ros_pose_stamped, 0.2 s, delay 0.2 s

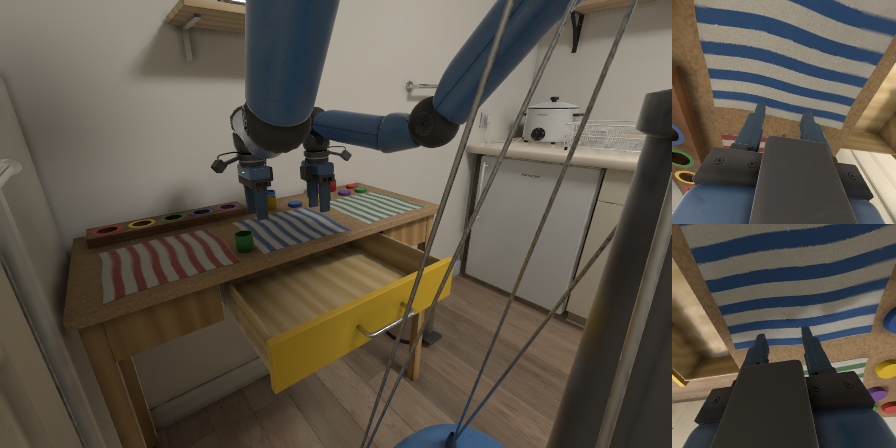R 594 -76 813, -1 0 -100, 100 0 -1, 49. L 624 94 820, 0 0 -100, -100 0 0, 51. Base. Camera -130 374 1078, 77 -54 -36, -58 -82 -2
right_pose: {position: {x: 0.5937, y: -0.0758, z: 0.8131}, orientation: {x: -0.708, y: -0.706, z: 0.006, w: 0.004}}
right_gripper: {position: 0.0488}
left_pose: {position: {x: 0.6238, y: 0.0940, z: 0.8201}, orientation: {x: 0.707, y: -0.707, z: -0.001, w: 0.001}}
left_gripper: {position: 0.0510}
base: {forward: 0.0000, left: 0.0000, turn_left: 0.000}

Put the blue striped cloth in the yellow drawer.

right_pose: {position: {x: 0.6202, y: -0.0797, z: 0.8130}, orientation: {x: -0.708, y: -0.706, z: 0.003, w: 0.000}}
left_pose: {position: {x: 0.6227, y: 0.0941, z: 0.8167}, orientation: {x: 0.707, y: -0.707, z: 0.000, w: 0.000}}
